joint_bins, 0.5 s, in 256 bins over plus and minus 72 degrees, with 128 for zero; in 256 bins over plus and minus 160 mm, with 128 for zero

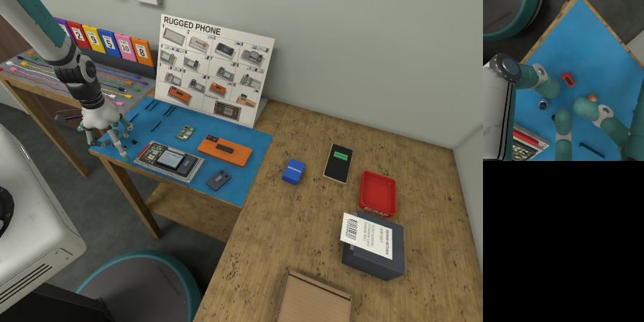R joints -46 37 125 0 19 35, 345 294 25, 0 0 -100, 98 18 0, 22, tips 0 -19 133, 113 -37 129, 11 15 133, -11 16 132, -109 -36 133. Torso joints 743. Base. Camera 235 -355 604, 47 40 -79, 69 -72 4

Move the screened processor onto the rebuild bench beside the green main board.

148 123 133 122 130 69 35 128 128 128 128 128 128 128 128 128 128 128 128 128 128 128 128 128 128 128
